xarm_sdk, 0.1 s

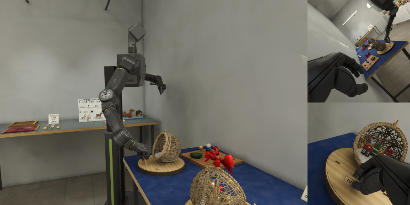R 198 -499 51, 5 31 -95, 89 41 18, 1, tips 13 32 104, 20 46 105, 4 45 105, -8 35 47, -18 35 43. L 241 332 366, 14 -40 -91, -31 85 -42, 22, tips 12 -22 104, 20 -56 106, 5 -57 105, -8 -34 56, -18 -33 50. Base. Camera 372 -1632 473, -10 99 -10, 99 10 -2
right.set_servo_cartesian([197.5, -498.9, 50.7, 169.0, -14.7, 117.7])
right.set_gripper_position(8)
right.move_thumb(12.8, 32.0, 104.1)
right.move_index(20.0, 45.6, 105.0)
right.move_middle(4.4, 45.1, 105.1)
right.move_ring(-8.0, 35.1, 47.0)
right.move_little(-18.3, 34.9, 42.7)
left.set_servo_cartesian([241.4, 331.7, 365.6, -155.2, -0.3, -159.9])
left.set_gripper_position(232)
left.move_thumb(12.2, -22.0, 104.3)
left.move_index(19.6, -56.3, 105.7)
left.move_middle(4.8, -56.8, 105.2)
left.move_ring(-8.1, -33.8, 55.6)
left.move_little(-17.9, -32.7, 50.0)
base.move(0.0, 0.0, 0.0)

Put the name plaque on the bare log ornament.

right.set_servo_cartesian([201.1, -496.3, 47.4, 175.0, -15.2, 116.1])
right.set_gripper_position(0)
right.move_thumb(14.1, 49.0, 97.1)
right.move_index(18.0, 36.7, 101.4)
right.move_middle(4.3, 37.1, 100.6)
right.move_ring(-8.2, 34.3, 47.6)
right.move_little(-18.0, 34.9, 42.6)
left.set_servo_cartesian([241.4, 331.5, 365.7, -155.2, -0.3, -159.9])
left.set_gripper_position(234)
left.move_thumb(12.3, -21.8, 104.4)
left.move_index(19.6, -57.0, 105.7)
left.move_ring(-8.1, -33.8, 55.0)
left.move_little(-17.7, -32.8, 50.0)
base.move(-0.2, 0.0, 0.0)
